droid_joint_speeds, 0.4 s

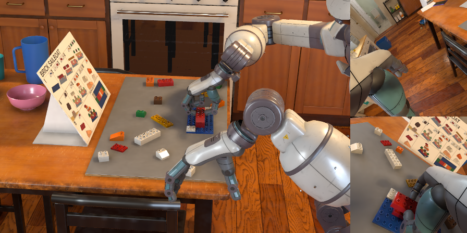R joints 106 56 -76 134 44 -86 76, 640 -147 52, 1 1 -100, 100 -1 1, 14, tips 24 35 133, 26 81 135, 9 56 78. L joints 44 71 25 110 72 -90 11, 621 594 229, 0 0 -100, -100 0 0, 119, tips 21 13 152, 30 -130 154, 6 -130 154. Torso joints 283. Base. Camera 632 1672 969, 5 -89 -45, -100 -6 1

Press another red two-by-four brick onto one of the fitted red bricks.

[-0.04, 0.01, -0.01, 0.01, -0.06, 0.01, 0.05, 1.00, 0.000, 0.000, 0.000, 0.000, 0.000, 0.000, 0.000, 0.000, 0.000, 0.00, 0.00, 0.00, 0.00, 0.00, 0.00, 0.00, 0.00, 0.000, 0.000, 0.000, 0.000, 0.000, 0.000, 0.000, 0.000, 0.000, 0.000, 0.000, 0.000, 0.000]
